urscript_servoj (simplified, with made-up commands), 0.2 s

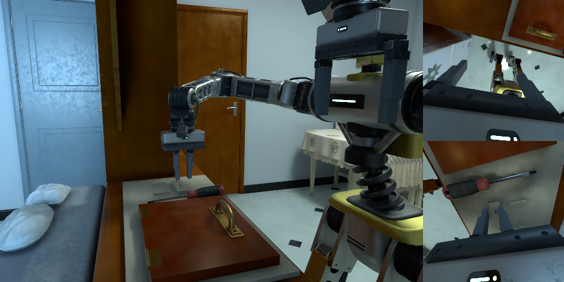R joints 102 44 -106 100 -83 82 -37, 457 -200 66, 0 -1 -100, 100 1 0, 22. L joints 125 60 -86 119 -57 110 -114, 310 233 270, 0 0 -100, 0 -100 0, 110. Torso joints 439. Base. Camera 619 563 298, -30 -94 -17, -95 30 0
right: servoj([1.7878, 0.7691, -1.8528, 1.7368, -1.4416, 1.4295, -0.6404])
right: rq_move(204)
left: servoj([2.1772, 1.0473, -1.4976, 2.0761, -0.9875, 1.9217, -1.9928])
left: rq_move(0)
set_torso([0.439])
set_base([0.000, 0.000, 0.0000])

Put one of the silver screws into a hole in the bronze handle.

right: servoj([1.7816, 0.8112, -1.8525, 1.7292, -1.4459, 1.4267, -0.6796])
